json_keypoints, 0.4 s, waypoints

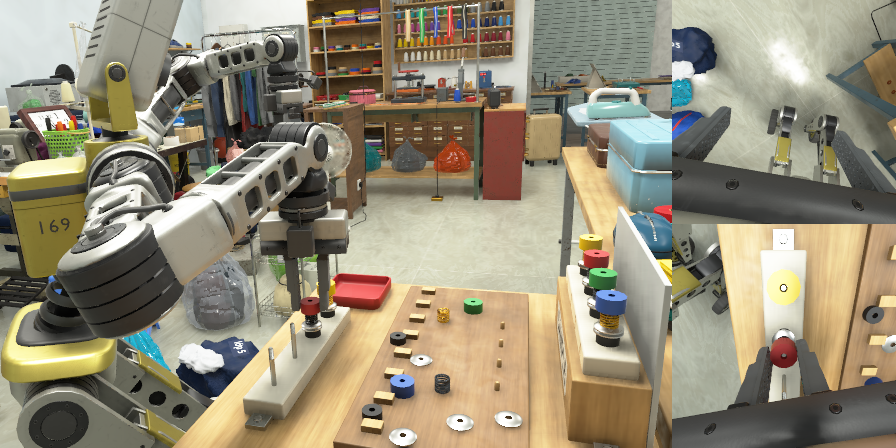R 248 -354 74, 0 0 -100, 88 -47 0, 27. L 404 199 212, 0 0 -100, 0 -100 0, 110. Base. Camera 32 -1014 377, 35 89 -27, 92 -38 -6
{"right": {"points": [247.6, -353.6, 193.7, 227.1, -342.7, 73.6, 268.7, -364.6, 73.7]}, "left": {"points": [404.0, 199.2, 332.0, 403.9, 134.0, 212.1, 403.8, 264.0, 211.9]}, "base": [0.0, 0.0, 0.000]}

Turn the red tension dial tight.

{"right": {"points": [247.6, -353.7, 193.7, 219.6, -341.6, 73.6, 276.1, -365.8, 73.7]}, "left": {"points": [403.7, 199.1, 332.0, 403.7, 134.0, 212.1, 403.6, 264.0, 211.9]}, "base": [0.0, 0.1, 0.000]}
